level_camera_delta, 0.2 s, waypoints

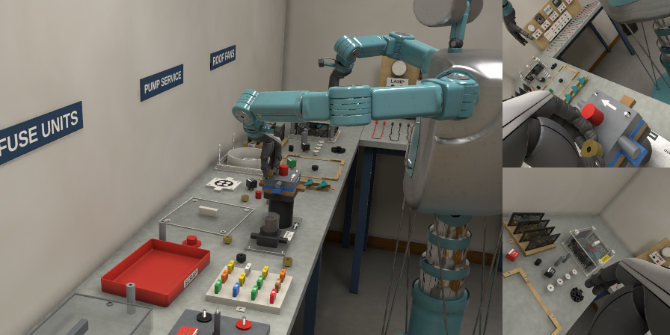R 316 429 2086, 0 100 0, 1 0 100, 96, tips 15 -12 123, 24 105 124, 6 106 125. L 69 520 1528, 0 100 -1, -47 -1 -88, 17, tips 15 -31 124, 23 -63 125, 6 -63 125. Base. Camera 699, 1 32 95, 100 -4 0

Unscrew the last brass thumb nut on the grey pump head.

R499500501i500500500 L500499501501411500485t501487496i500504499m500507497 B500499500
